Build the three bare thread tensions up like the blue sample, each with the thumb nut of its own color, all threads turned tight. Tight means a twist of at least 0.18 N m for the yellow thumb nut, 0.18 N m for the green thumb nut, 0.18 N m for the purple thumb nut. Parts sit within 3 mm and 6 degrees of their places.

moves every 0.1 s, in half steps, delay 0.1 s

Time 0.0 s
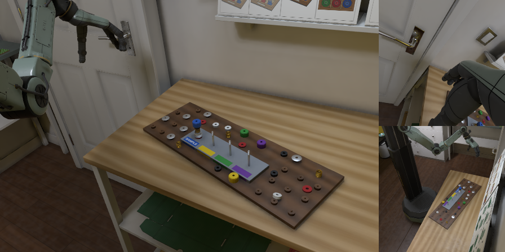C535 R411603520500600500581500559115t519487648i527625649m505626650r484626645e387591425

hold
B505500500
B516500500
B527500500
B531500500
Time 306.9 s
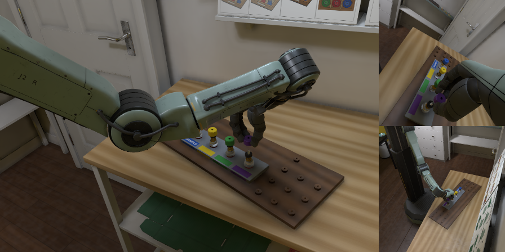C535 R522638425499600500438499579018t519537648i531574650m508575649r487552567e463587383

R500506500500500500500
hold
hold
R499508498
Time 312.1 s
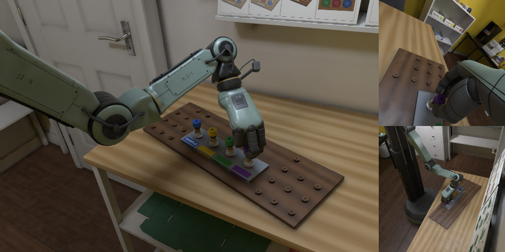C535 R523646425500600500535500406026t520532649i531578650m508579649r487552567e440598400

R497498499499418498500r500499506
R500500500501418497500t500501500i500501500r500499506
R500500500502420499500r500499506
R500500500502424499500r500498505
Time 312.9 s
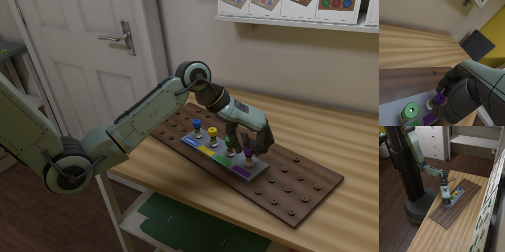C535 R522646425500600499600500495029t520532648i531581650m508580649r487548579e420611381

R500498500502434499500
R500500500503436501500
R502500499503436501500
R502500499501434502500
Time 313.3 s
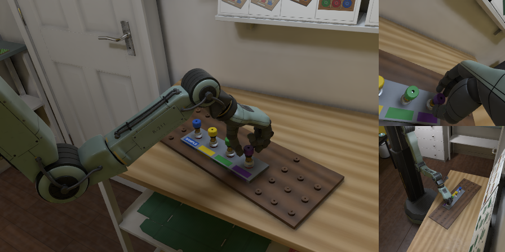C535 R522646425500600500587500548030t520532648i531581650m508581649r487548580e421611376

R500500500501434502500
R500500500501434502500
R500500500500430500500
R502498499500426500500
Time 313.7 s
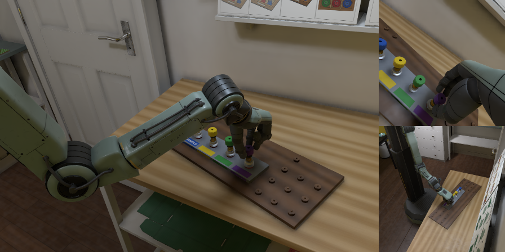C535 R522646425500600500558500581030t520532648i531581650m508581649r487548580e428609375

R502498499501424502500
R503500501501420502500
R503500501499416503500
R500498500499416503500
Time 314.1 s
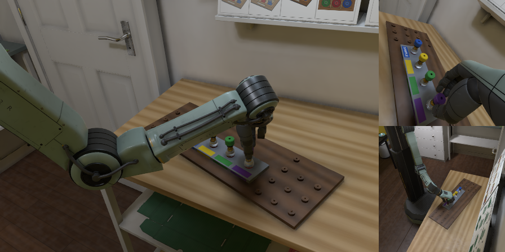C535 R522646425501600500504500600030t520532648i531581650m508581649r487548580e443603376

R500498500499414503500
R500498500500428500500t500502500i500497500m500498500
R501496502500462500500t500504500i500494500m500496500
Rt500504500i500494500m500496500
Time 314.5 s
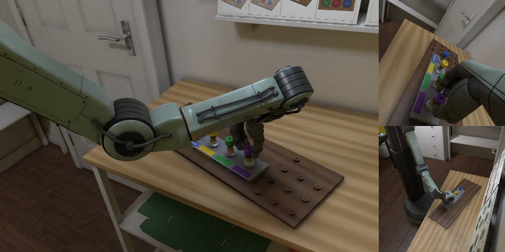C535 R522646425501600501446500584028t520532648i531580650m508580649r487548580e460590381

R497500499498502501500t500504500i500494500m500496500
Rt500499500i500499499m500496500
R500500500500504500500t501500500i500498499m500501500
R500500500500518500500t501507498i499495499m500498499r500500499
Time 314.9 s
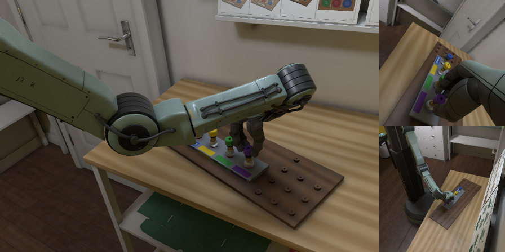C535 R522646425500600500443500582021t519535649i531575650m508576650r487548580e461589382

R502500499500548500500t502515496i499492498m500495498r500500496
R499500498500574500500m500494498
R499500498500584500500t502515496i498491497r500500496
R500500500500586500500t502516496m500493497r500500497
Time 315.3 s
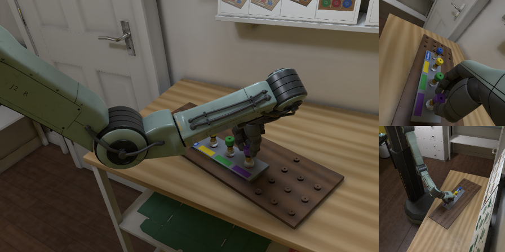C535 R522646425500600500473500596019t519537648i531574650m508575649r487548576e452596378

R500500500500582500500t503518495i498490497m500492497r500500497
R500500500501578497500r500501497
R500500500499576498500t503517495r500501497
R500500500500572500500r500501497
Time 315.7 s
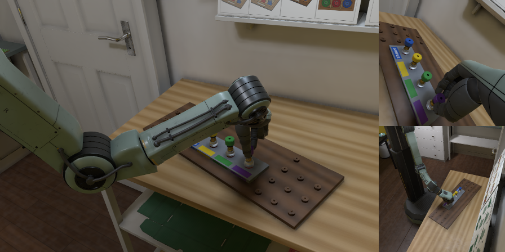C535 R522646425500600500541500591018t519537648i531574650m508575649r487549572e432608375

R500500500500568500500
R500500500499566498500r500501498
R500500500499566498500
R500500500500564500500m499493497r500501498
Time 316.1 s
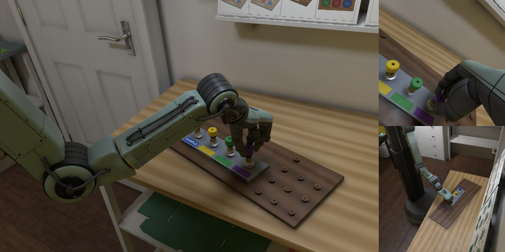C535 R522646425499600500577500564018t520537648i531574650m508575649r487550569e424611375

R500500500500564500500
R500500500499564498500
R500500500499564498500
R500500500500566500500
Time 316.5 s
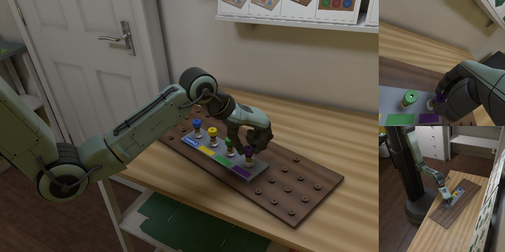C535 R522646425500600500598500520018t519537648i531574650m508575649r487551567e419612378

R500500500498568501500
R500500500498570501500
R500500500498572501500
R502500499500574500500
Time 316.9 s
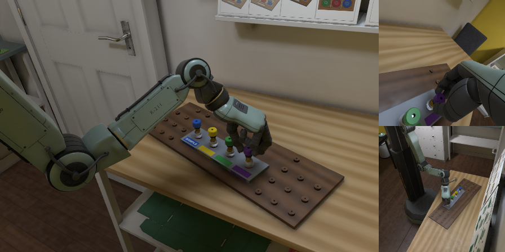C535 R522646425500600500593500462018t520537648i531574650m508575649r487551567e424609387

R502500499500578500500
R500500500498582501500
R502500499499582503500
R500500500499580503500
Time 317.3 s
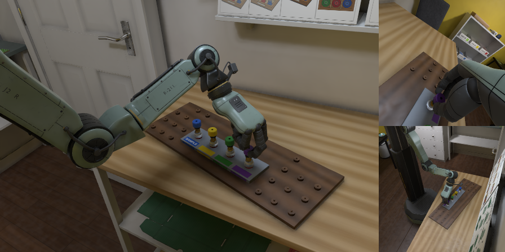C535 R522646425501600500561500421018t520537648i531574650m508574649r487551567e432603395

R499498498498560501500
hold
R499498498500506500500
hold
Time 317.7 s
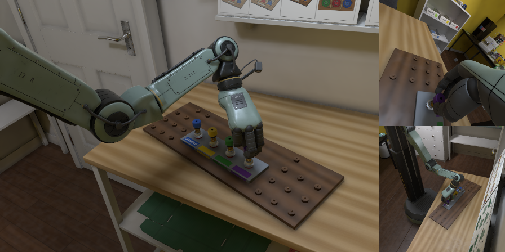C535 R522646425500600500523500403018t519537648i531574650m508574649r487551567e442596402

hold
Rr500501500
Rt501508498i499495499m500497499
R499500498501496502500t500499500i500501500m500501500r500499500
Rr500499500
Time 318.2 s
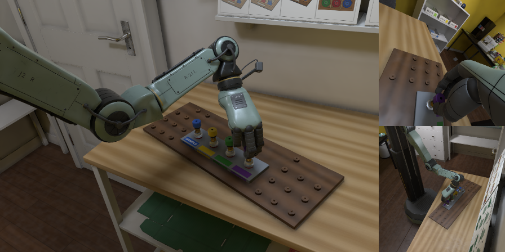C535 R522646425500600500522499403019t520536648i531574650m508574649r487552567e443595403

Ri500501500m500501500
R500500500502496499500t500500499i500501500m500501500
R500500500502490499500t500499500i500502500m500502500
R500500500500462500500t500497500i500503500m500503500
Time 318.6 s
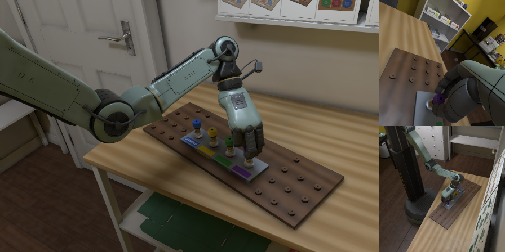C535 R522646425500600500525500403022t520534648i531576650m508576649r487551567e442596402

R500500500500434500500
R499500498500420500500t500499500i500503500r500499503
R499500498501418497500m500501500r500499506
R500500500501418497500r500499506
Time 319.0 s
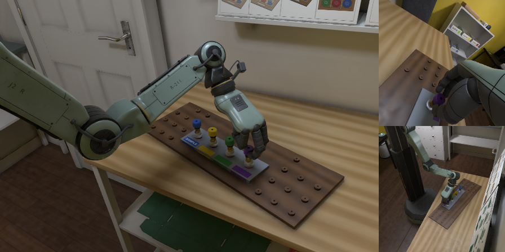C535 R522646425499600500562501422028t520532648i531579650m508579649r487550568e433603395

R500500500502422499500r500499507
R500500500502424499500r500499506
R500498500502426499500m500501500
R500498500502430499500r500500502
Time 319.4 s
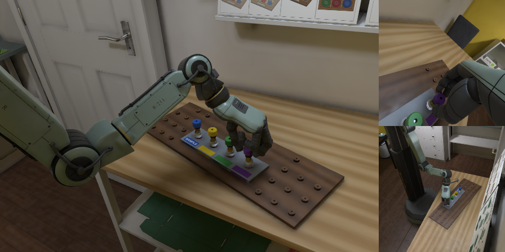C535 R522646425499600500597501477029t520532648i531580650m508579649r487548578e421611382

R500500500502434499500r500500501
R500500500502434499500i499500499r500500501
R502498499502434499500
R502500499502436499500m500500501
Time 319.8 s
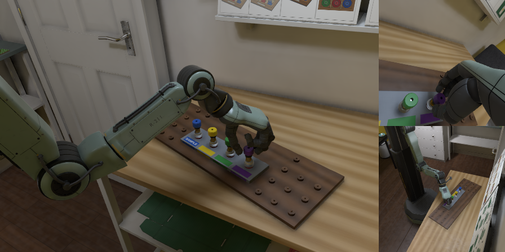C535 R522646425500600499598500521029t520532648i531580650m508580649r487548579e419612378

R500500500503436501500
R500500500501434502500
R502498499500434500500
R502498499502432499500
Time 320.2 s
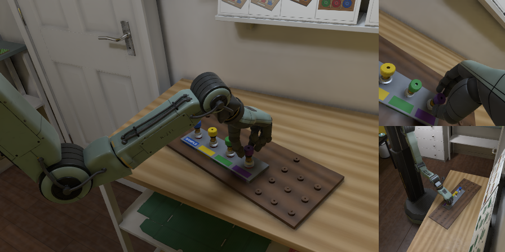C535 R522646425500600499572501570029t520532648i530580649m508580650r487548580e426610375

R500500500501430502500
R500500500501426502500
R502500499501424502500
R502500499501420502500
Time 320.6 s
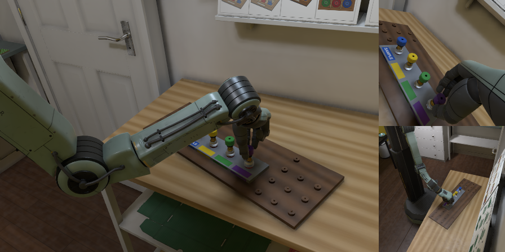C535 R522646425501600500532500595029t520532648i530580649m508580650r487548580e435607375

R503498501499416503500
R503498501498414501500
R501498502500414500500
R498498501501432502500t499502500i500499500m500496499
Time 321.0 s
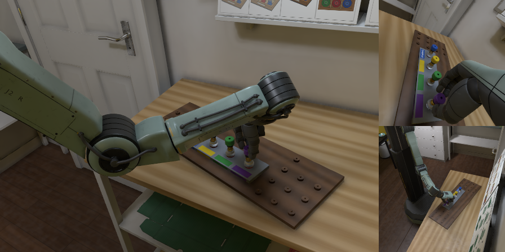C535 R522646425501600500470500595029t520532648i530580649m508580650r487548580e453596378

R500496500499468503500t499504500i500497500m500494499
Rm500495500
Rt500504500i500497500m500496500
R500500500499502498500t500499500i500497501m500501500
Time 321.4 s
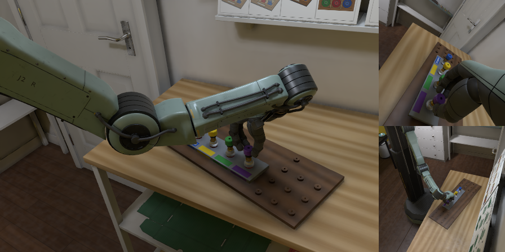C535 R522646425500600500442499582023t519534649i530578649m508576650r487548580e461589382

R500500500499504498500i500497501
R500500500500520500500i500495500
R500502500500552500500t501507499i500498499m500496499r500500499
R499502498500576500500t501513497i499496498m500493498r500500496
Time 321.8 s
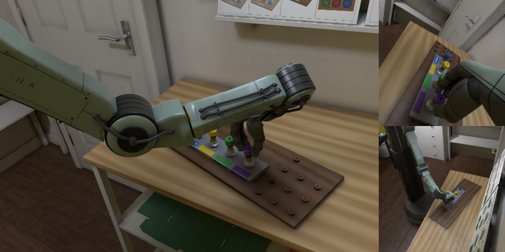C535 R522646425500600500448500586023t519533649i531575651m508577650r487548580e459591381

R499500498500584500500t502517495i499493497m500491497
R500500500500586500500t502517495i498491497r500500496
R500500500502584499500t503517495m500490496r500500497
R498500501501580497500r500500497
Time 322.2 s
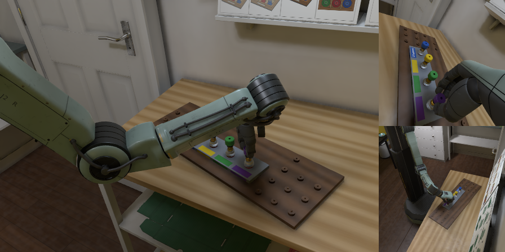C535 R522646425499600499506501600019t519537648i531575650m508575650r487549575e443602376

R500500500499576498500r500501497
R500500500500572500500r500501497
R500500500500566500500
R500500500499564498500t502517495r500501497
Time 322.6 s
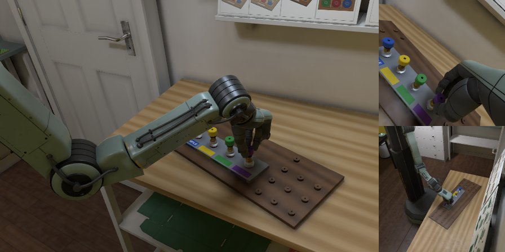C535 R522646425499600500565500576019t519537648i531575650m508575650r487550571e426610375

R500500500499564498500
R500500500500564500500
R500500500500564500500r499502499
R500500500500564500500
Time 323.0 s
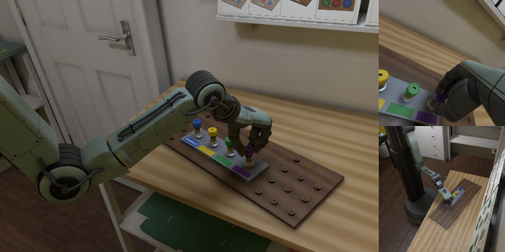C535 R522646425500600500593500536019t519537648i531575650m508575650r487551568e420612377

R500500500500566500500
R500500500500566500500
R500500500497568499500
R502500499498570501500
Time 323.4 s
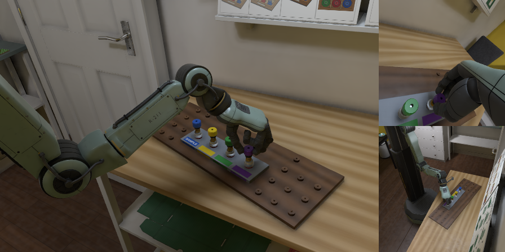C535 R522646425500600501600500494019t519537648i531575650m508575650r486552568e420611380

R502500499500572500500
R499500498500576500500
R500500500498580501500
R500500500498580501500
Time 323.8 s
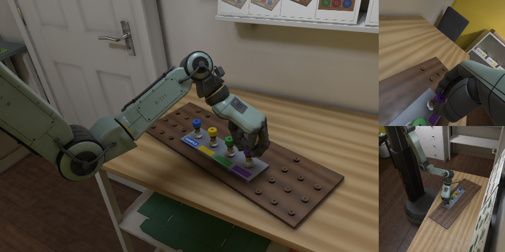C535 R522646425501600501582500442019t519537648i531575650m508575650r486552568e427607389

R500500500498580501500
R500500500499580503500
R501498497501558502500
R499498498500524500500
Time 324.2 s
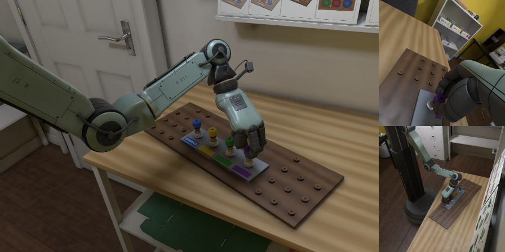C535 R522646425500600500533500406019t519537648i531574650m508575650r486552568e440598401

hold
hold
Rt501516496i499493498m499492497
Rt500507498i500497499m500496498
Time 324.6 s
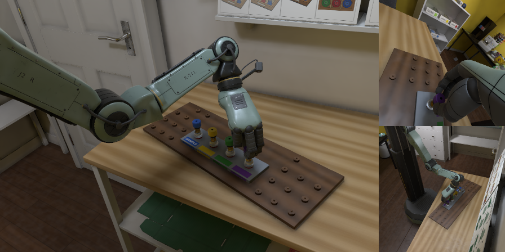C535 R522646425500600500523500403019t519536648i531574650m508575649r486552568e443596402

R499500498500496500500t500500499i499500500m501500500
Rt500499500i500501500m500501500
R500500500500496500500m500501500
R500500500500490500500t499500500i500501500m500501500
R500500500500462500500t500499500i500502500m500502500
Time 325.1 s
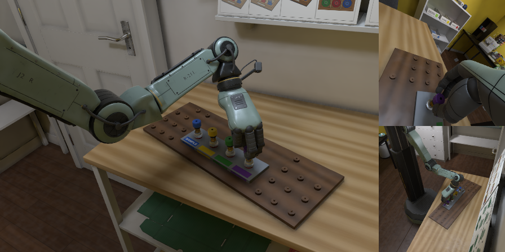C535 R522646425500600500525500403023t520534648i531576650m509576650r486552568e442596402

R500500500500434500500t500498500i500503500m500503500
R497500499502420499500i500502500
R499498498502416499500i500502500m500502500r500498504
R500498500502418499500r500499506
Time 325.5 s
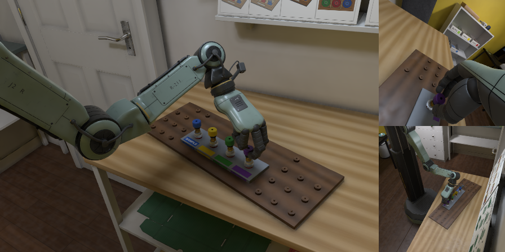C535 R522646425500600500562500422027t519532649i531579650m509579650r486552568e433603395

R500500500502422499500r500499506
R500500500502424499500r501499506
R502500499501426497500r501498505
R502500499501430497500r500498504
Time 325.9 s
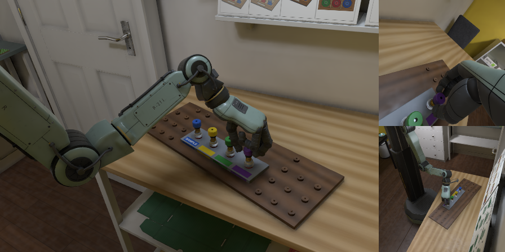C535 R522646425499600500595501470029t519532648i531580650m509580650r486550575e423610384

R500500500502434499500
R500498500502436499500
R500498500502436499500r500500501
R502500499503436501500
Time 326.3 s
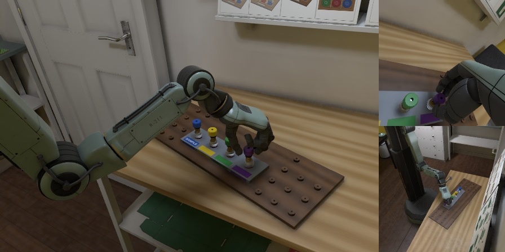C535 R522646425500600499598500521029t519532649i531580650m509580650r486548579e419612378

R502500499503436501500
R502500499500436500500
R502498499500434500500
R500498500501434502500
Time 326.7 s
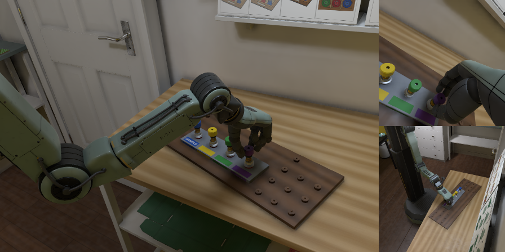C535 R522646425500600499577500564029t519532649i531580650m509580650r486548580e423611375

R500500500501432502500
R502500499501426502500
R502498499501424502500
R502500499500420500500
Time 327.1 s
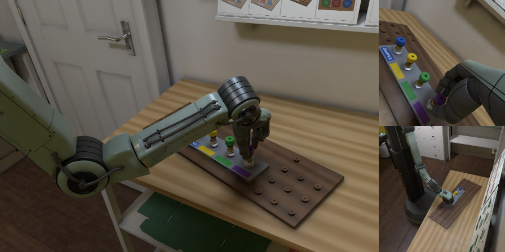C535 R522646425500600500533500594029t519532649i531580650m509580650r486548580e435607375

R502500499500416500500
R501498502499416503500
R501498502499416503500
R500498500500426500500t500502500i500498500m500498500
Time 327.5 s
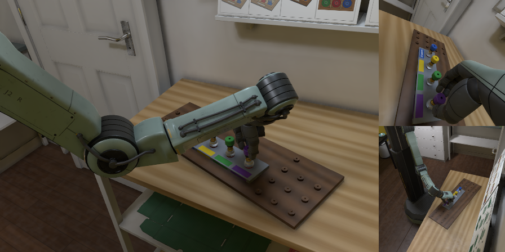C535 R522646425501600500472500596029t519532649i531580650m509580650r486548580e452597378

R500498500500458500500t500505500i500495500m500495500
R500498500498488501500
Rt500504500i500495500m500495500
R500500500500504500500t500500499i499500500m499499500
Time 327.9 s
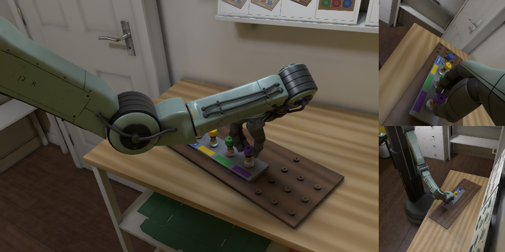C535 R522646425500600500441500581022t519535649i531576650m509576650r486548580e461589382

R500500500500504500500t501507498i499497499m499496498r500500498
R500500500500514500500t502515496i499494498m499493497r500500496
R500500500500544500500t502519495i499491497m500491496
R499500498500572500500t501513496i499494498m500494497r500500496
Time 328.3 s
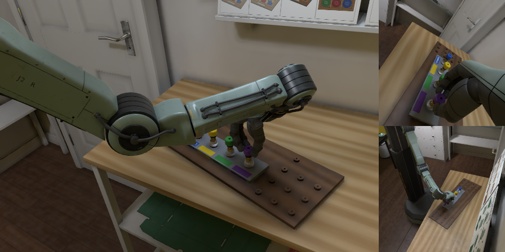C535 R522646425500600500445500584019t520536648i531575650m508575650r486548578e460590382

R497498499500584500500t501512497r500500497
R498500501500586500500t501514496i499493498m500493497r500500497
R500500500500584500500t502516496i499492498m500492497r500501497
R500498500499580498500t502517495r500501497
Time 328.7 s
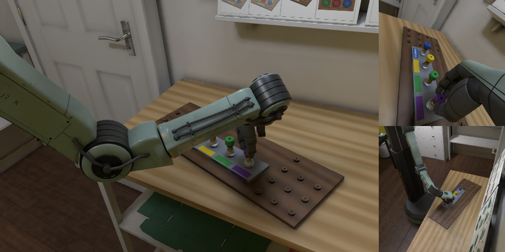C535 R522646425499600500509500600019t519537648i531574650m508575649r486548573e440604376

R498500501499578498500m499491497r500501497
R498500501501574497500i498492497r500501497
R500500500502568499500
R500500500500566500500
